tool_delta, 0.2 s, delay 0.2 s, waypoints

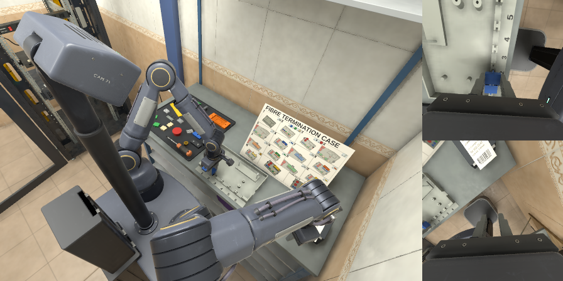R 245 652 202, 0 100 0, 28 0 -96, 26. L 26 852 546, -1 100 0, -67 -1 -74, 33. Base. Camera 902, 2 76 65, 100 -2 0

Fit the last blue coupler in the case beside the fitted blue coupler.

R500500500 L500499510500500501490 B500500500
